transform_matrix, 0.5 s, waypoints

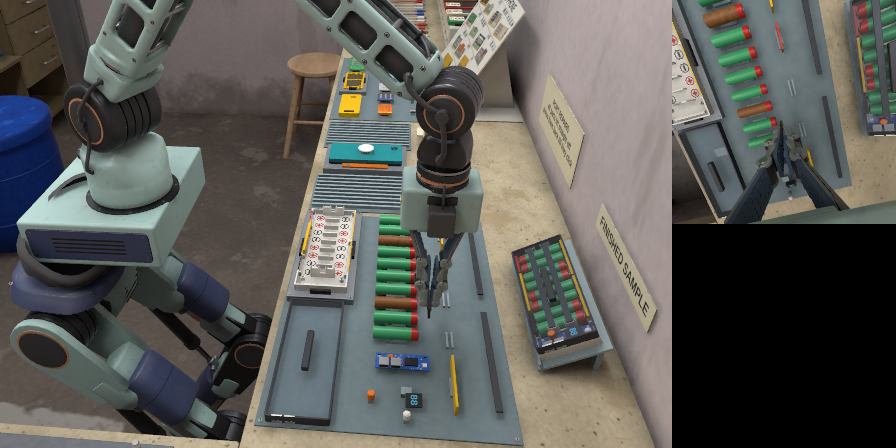R 515 -183 878, 0 1 -100, 100 -1 0, 2. Camera 439 -811 1421, -7 82 -57, 100 8 -1
matrix: 0.014 1.000 0.000 0.515 1.000 -0.014 0.008 -0.183 0.008 0.000 -1.000 0.878; gripper: 0.002

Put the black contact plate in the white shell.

matrix: 0.013 1.000 -0.004 0.359 1.000 -0.013 0.010 -0.090 0.010 -0.004 -1.000 0.878; gripper: 0.000
